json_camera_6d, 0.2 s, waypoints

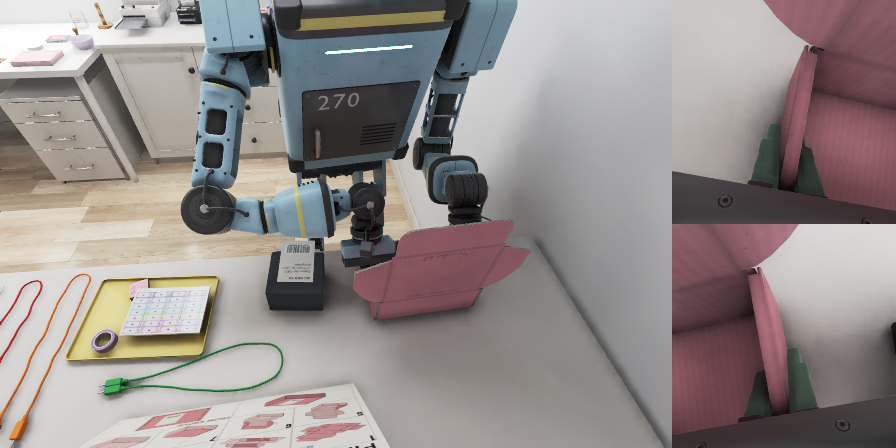R 76 151 767, 8 96 28, -99 11 -11, 9. L 294 125 790, 7 96 28, -99 11 -11, 9. Base. Camera 693, 1 -67 -74
{"right": {"position": [0.076, 0.151, 0.767], "rotation": [0.135, 0.268, -0.954, -0.988, 0.110, -0.109], "gripper": 0.009}, "left": {"position": [0.294, 0.125, 0.790], "rotation": [0.140, 0.270, -0.953, -0.987, 0.110, -0.114], "gripper": 0.009}, "base": [0.000, 0.000, 0.000]}

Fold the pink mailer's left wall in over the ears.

{"right": {"position": [0.077, 0.151, 0.772], "rotation": [0.139, 0.263, -0.955, -0.987, 0.112, -0.113], "gripper": 0.000}, "left": {"position": [0.295, 0.127, 0.798], "rotation": [0.140, 0.266, -0.954, -0.987, 0.112, -0.114], "gripper": 0.000}, "base": [0.000, 0.000, 0.000]}
